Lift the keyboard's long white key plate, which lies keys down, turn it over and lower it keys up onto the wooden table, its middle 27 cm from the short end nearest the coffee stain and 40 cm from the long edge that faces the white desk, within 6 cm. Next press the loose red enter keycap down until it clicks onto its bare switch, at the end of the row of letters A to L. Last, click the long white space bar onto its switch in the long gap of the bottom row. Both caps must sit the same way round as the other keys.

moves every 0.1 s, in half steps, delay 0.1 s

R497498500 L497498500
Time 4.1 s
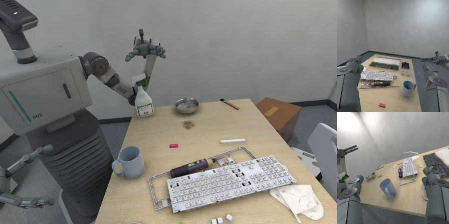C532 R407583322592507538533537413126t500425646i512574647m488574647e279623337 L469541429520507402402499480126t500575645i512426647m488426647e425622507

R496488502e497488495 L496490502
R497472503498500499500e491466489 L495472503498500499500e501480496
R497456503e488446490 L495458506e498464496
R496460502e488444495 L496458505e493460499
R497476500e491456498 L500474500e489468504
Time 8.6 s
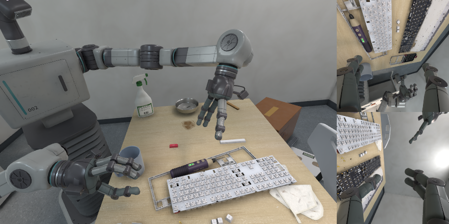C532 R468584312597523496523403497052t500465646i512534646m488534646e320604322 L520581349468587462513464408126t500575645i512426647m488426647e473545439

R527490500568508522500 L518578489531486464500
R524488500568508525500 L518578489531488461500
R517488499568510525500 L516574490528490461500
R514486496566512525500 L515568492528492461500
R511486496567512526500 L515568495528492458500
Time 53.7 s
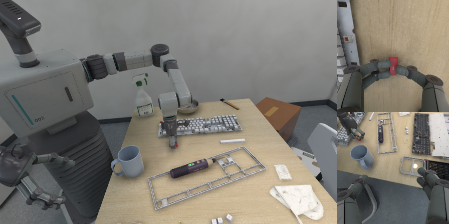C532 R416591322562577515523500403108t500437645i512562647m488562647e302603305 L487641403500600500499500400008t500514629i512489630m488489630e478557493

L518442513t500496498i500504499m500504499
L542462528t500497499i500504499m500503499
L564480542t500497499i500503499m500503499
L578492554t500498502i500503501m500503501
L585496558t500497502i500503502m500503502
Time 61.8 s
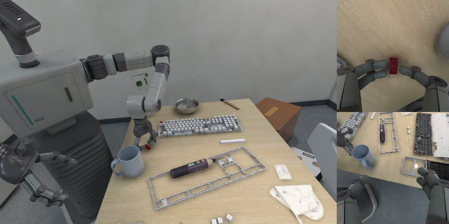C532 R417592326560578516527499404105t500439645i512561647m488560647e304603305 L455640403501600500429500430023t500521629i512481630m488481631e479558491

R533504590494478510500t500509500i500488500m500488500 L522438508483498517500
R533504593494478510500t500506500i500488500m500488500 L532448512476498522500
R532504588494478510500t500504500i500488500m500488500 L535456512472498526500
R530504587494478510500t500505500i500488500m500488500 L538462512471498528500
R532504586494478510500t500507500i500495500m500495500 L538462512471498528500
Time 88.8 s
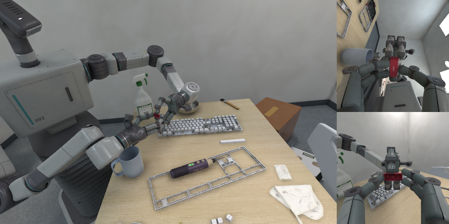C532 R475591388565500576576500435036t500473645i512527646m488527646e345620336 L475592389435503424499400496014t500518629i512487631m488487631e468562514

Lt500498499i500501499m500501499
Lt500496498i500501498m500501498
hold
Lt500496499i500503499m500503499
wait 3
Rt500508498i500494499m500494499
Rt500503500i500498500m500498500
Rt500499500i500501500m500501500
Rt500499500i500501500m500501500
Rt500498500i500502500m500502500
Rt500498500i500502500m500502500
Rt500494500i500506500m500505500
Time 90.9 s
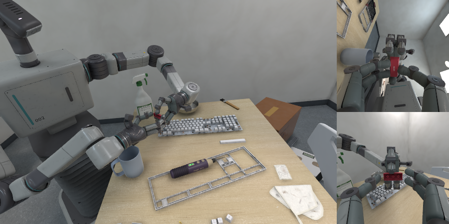C532 R475591388565500576576500435051t500465645i512534647m488534646e345620336 L475591389435503424499400496011t500517629i512489631m488489631e468562514

R446496443496504505500 L533508529515494495500
R445492444492508512500 L531516519525492490500
R442490439490514518500 L535524515533488486500
R439488436486518522500 L535528512536486486500
R437488438485518524500 L533528510536486486500
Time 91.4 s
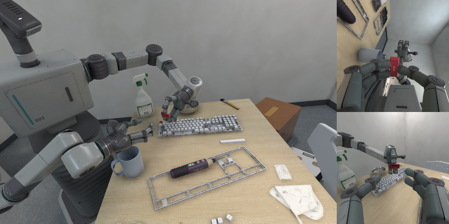C532 R463590374569508572572502431051t500465645i512534647m488534646e332620327 L484596395440520422494402480011t500517629i512489631m488489631e466560517

R439486436485518524500 L533528510537488485500
R437488435486518525500 L533528510537488485500
R436488434485520527500 L535528509537486485500
R437488435483520525500 L533528510537486485500
R439488436485518524500 L535528509537486485500
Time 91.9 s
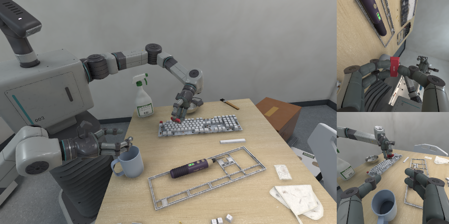C532 R448589358575533557558507419051t500465645i512534647m488534646e318613315 L493605397454551427487415449011t500517629i512489631m488489631e466559517

R440488438485518524500 L532528509536488486500
R439488436483518525500 L533530508537486485500
R437488435485520527500 L533528508537486485500
R437488435486520525500 L533528508537486485500
R437488435485518527500 L533528508537488485500e524488460
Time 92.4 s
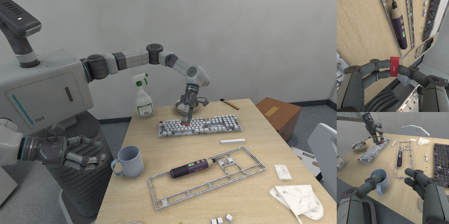C532 R433587341574556538542506409051t500465645i512534647m488534646e307603306 L503614400470577443485438423011t500517629i512489631m488489631e469558513

R437488435483518525500 L535530509539486486500
R440490438483518525500e473450476 L533528508537486485500
R445490442485518524500 L532532509537486485500
R463490463491512516500 L533530508537488485500
R483496486 L533532508536488486500
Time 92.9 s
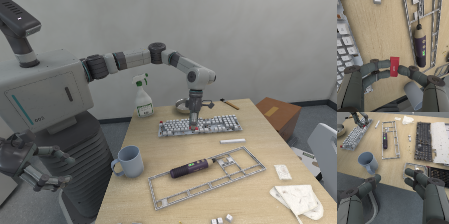C532 R417585324564575517525500403051t500465645i512534647m488534646e299591300 L513623403486594469489467406011t500517629i512489631m488489631e475556503

L532532506536488486500
L527534505533488486500
L520540504525490490500
L512546505517494493500
L505548504
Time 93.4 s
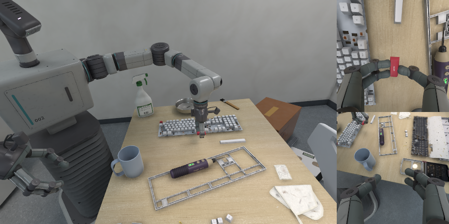C532 R416585322562577515523500403051t500465645i512534647m488534646e298590299 L521632405498600496498496400011t500517629i512489631m488489631e479554490

L500544500
L499536502
L497524500
L497510500
hold
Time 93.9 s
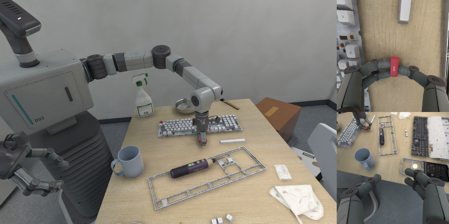C532 R416585322562577515523500403051t500465645i512534647m488534646e298590299 L522644405500600500498500400011t500517629i512489631m488489631e480558486

hold
L497496500
hold
hold
R497498500 L499496502
hold
hold
R497498500
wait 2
Lt500498499i500502499m500502499
Lt500500499i500501500m500501500
Lt500501500i500499500m500499500
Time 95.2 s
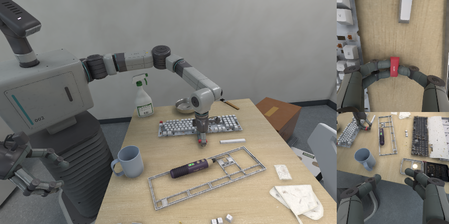C532 R416585322562577515523500403051t500465645i512534647m488534646e298590299 L522644405500600500498500400012t500517629i512489631m488489631e480558486

Lt500502500i500498500m500498500
Lt500502500i500497500m500497500
Lt500503500i500497500m500497500
Li500495500m500494500
Lt500500501
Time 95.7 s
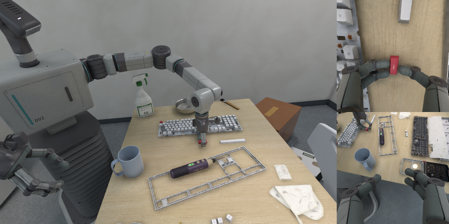C532 R416585322562577515523500403051t500465645i512534647m488534646e298590299 L522644405500600500498500400018t500521629i512485631m488485631e480558486

Lt500499500
Lm500499500
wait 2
L502496501507502498500t500499500i500501499m500501499
L504494501510504498500t500497499i500503499m500502499
L503494500508502499500t500498500m500503500
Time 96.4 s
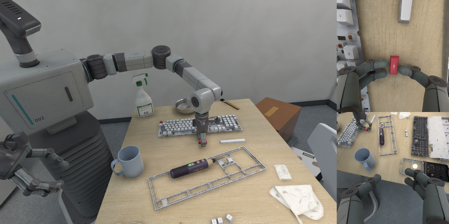C532 R416585322562577515523500403051t500465645i512534647m488534646e298590299 L522644406500600501498501400021t500520629i512482631m488481631e480558485

Lt500496500i500505500m500505500
L497496500i500505500m500505500
Lt500496500m500505500
Lt500497500i500505500m500505500
Lt500497500i500505500m500505500
